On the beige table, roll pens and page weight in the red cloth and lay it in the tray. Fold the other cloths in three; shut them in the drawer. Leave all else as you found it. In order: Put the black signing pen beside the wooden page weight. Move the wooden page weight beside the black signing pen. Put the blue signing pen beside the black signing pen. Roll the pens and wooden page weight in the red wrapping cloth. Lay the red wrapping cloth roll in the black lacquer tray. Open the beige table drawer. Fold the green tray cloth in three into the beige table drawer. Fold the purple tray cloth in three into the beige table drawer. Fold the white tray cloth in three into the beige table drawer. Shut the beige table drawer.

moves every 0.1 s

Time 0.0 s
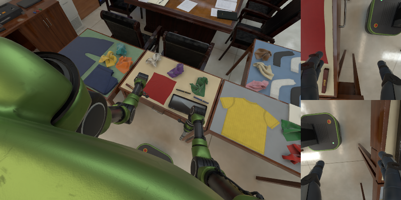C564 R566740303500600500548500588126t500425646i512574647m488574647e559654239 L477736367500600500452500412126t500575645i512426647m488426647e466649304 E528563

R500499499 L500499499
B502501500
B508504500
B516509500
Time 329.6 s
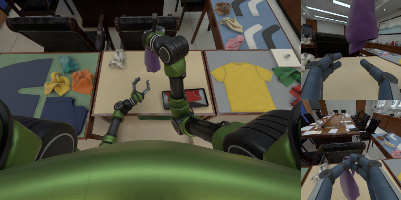C569 R506602374509541591599492494000t500495645i512505647m488501646e540648277 L487682354531490595595500469044t500531645i512470647m488470647e442653229 E500569

R497499496500516500500 L503498501500497500500
R496499495500517500500 L503498502500496500500
R497499494500518500500 L502497502500496500500
R497500495500518500500 L503498502500496500500
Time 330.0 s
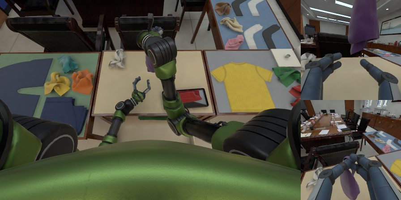C569 R505602373525541588597492476000t500495645i512505647m488501646e536648277 L488682355527490596596500473044t500531645i512470647m488470647e441653229 E500569

R497499495501518500500 L503497501
R497499495501518500500 L503498501500497500500
R497499495501518500500 L503497502501497500500
R497499495500518500500 L504498502501496500500
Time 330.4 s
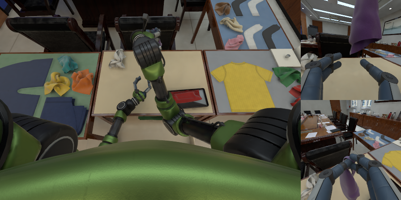C569 R504602372543541581590492456000t500495645i512505647m488501646e530646278 L489681356523490597597500476044t500531645i512470647m488470647e441653229 E500569

R497499495500518500500 L504498502500496500500
R497499495500518500500 L504498502500496500500
R497499496500518500500 L503497502500497500500
R497499496500517500500 L503498502500497500500
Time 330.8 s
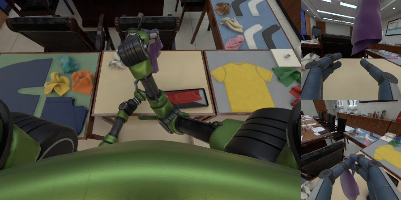C569 R503602370558541570579492439000t500495645i512506647m488501646e524643279 L490681357519490598598500481044t500531645i512470647m488470647e440653229 E500569

R499499497501512500500
hold
R501499498 L501499499
R501499498500501500500
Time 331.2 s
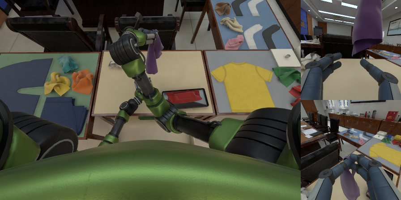C569 R503602370565540564572492431000t500495645i512506647m488501646e521642280 L490680358517490598598500483044t500531645i512470647m488470647e440653230 E500569

hold
L501499499
hold
hold
